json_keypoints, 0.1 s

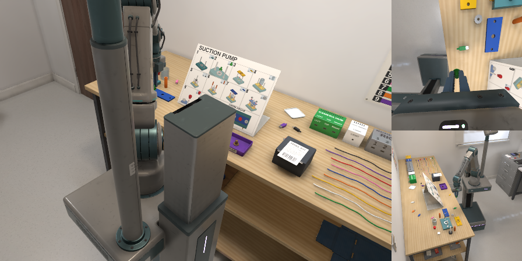R 382 -326 156, -1 0 -100, 11 -99 0, 10. Base. Camera -431 370 751, 49 -61 -62, -74 -66 7
{"arm": {"points": [382.7, -326.0, 276.2, 380.2, -311.0, 156.2, 383.4, -340.8, 156.2]}, "base": [0.0, 0.0, 0.000]}

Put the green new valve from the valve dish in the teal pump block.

{"arm": {"points": [382.7, -325.9, 276.3, 380.7, -315.8, 156.3, 382.8, -335.7, 156.2]}, "base": [61.9, 0.1, 0.003]}
